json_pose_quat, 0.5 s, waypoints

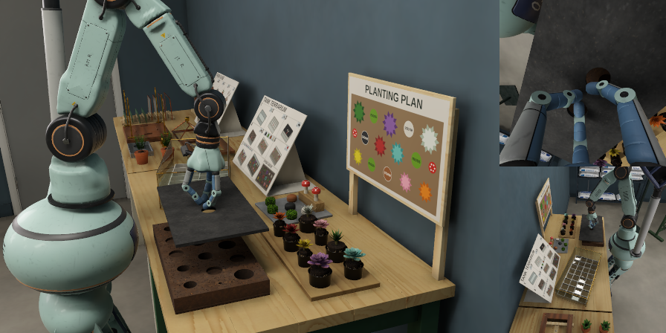R 278 -120 142, -14 0 -99, 99 -4 -14, 15, tips 0 -9 140, 19 3 145, -19 4 145. Base. Camera 60 -1293 626, 27 91 -32, 95 -30 -4
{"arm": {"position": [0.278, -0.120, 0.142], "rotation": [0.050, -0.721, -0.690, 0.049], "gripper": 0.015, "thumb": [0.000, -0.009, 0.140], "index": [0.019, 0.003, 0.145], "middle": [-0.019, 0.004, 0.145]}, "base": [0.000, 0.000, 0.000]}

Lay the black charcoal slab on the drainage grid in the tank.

{"arm": {"position": [0.308, 0.077, 0.177], "rotation": [0.054, -0.751, -0.657, 0.046], "gripper": 0.000, "thumb": [0.000, -0.009, 0.141], "index": [0.001, 0.001, 0.137], "middle": [-0.001, 0.001, 0.137]}}
